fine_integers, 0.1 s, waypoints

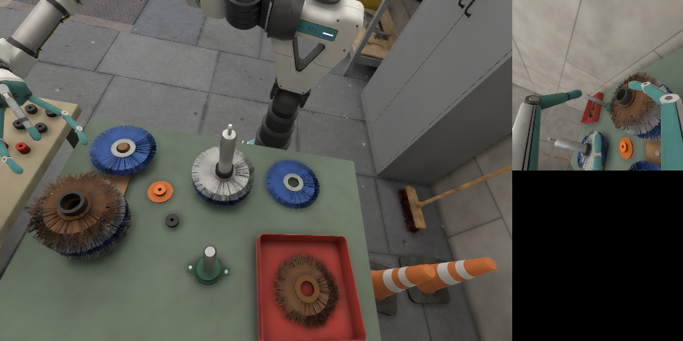R 540 -505 268, 56 81 -18, -9 -16 -98, 118, tips 0 -42 199, 66 38 200, -67 39 200. Base. Camera 785 -73 782, -54 3 -84, -21 96 17
54024,-50506,26848,-16973,5178,-4470,11796,0,-4228,19928,6587,3794,19976,-6733,3907,19992,0,0,0

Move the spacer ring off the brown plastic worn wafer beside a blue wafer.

59584,-48831,32035,-19730,4919,-3119,10008,0,-4252,19930,5249,2991,19955,-5419,3130,19972,6,-65,-1
